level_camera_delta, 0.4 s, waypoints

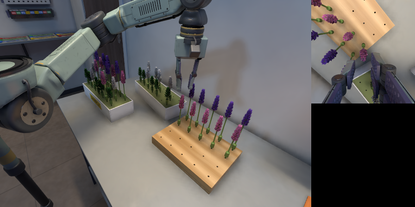R 102 237 468, 1 100 0, -100 1 3, 26. Base. Camera 461, 1 56 83, 100 -2 0

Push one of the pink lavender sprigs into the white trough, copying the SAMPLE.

R500551500500500500500
